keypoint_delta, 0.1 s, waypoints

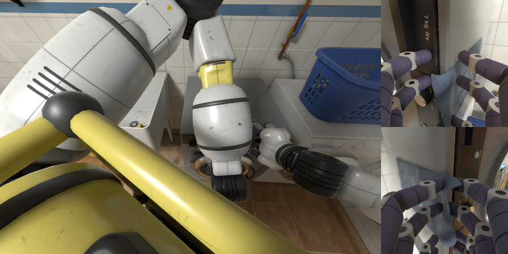R 315 529 369, 1 64 77, -1 77 -64, 1, tips 29 -8 232, 29 18 232, -29 12 235, -29 -14 235. L 132 548 386, 8 50 86, 5 -87 50, 52, tips 29 39 234, 29 -38 234, -29 -39 235, -29 39 235. Camera 1396, 0 78 63, 100 0 0

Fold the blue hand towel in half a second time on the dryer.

R500502501500505496500498502t500520490i500472486m500462479r500540479 L499494504501500502501507496t500500500i500500500m500500500r500500500
